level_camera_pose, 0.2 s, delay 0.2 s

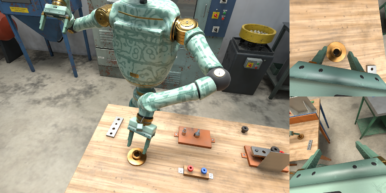R -461 341 907, -16 68 -72, -99 -8 14, 110. L -19 671 439, -22 89 -41, -88 0 47, 66. Base. Camera 750, 1 65 76, 100 -2 0
R385585477484568428401492514110 L495668360478589459412500547066 B500500500

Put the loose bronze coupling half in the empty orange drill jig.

L495675359478588458411500546066
